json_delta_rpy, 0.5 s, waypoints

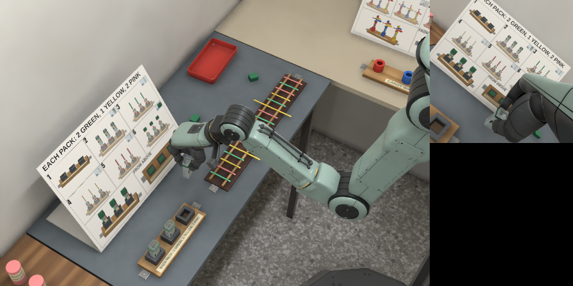R 614 60 118, 4 0 -100, 100 -6 4, 3, tips 19 41 148, 21 71 150, 8 54 75, -13 52 67. Base. Camera 132 928 1449, 26 -57 -78, -90 -43 1

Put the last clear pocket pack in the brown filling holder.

{"arm": {"position": {"x": -39.0, "y": 92.2, "z": -8.0}, "rotation": {"roll": 0.2, "pitch": -0.1, "yaw": -4.8}, "grip": 0.00, "thumb": {"thumb_x": 1.1, "thumb_y": 9.3, "thumb_z": -2.7}, "index": {"index_x": 1.1, "index_y": -9.9, "index_z": -3.0}, "middle": {"middle_x": 0.0, "middle_y": 0.0, "middle_z": -0.1}, "ring": {"ring_x": 0.0, "ring_y": 0.0, "ring_z": -0.1}}}
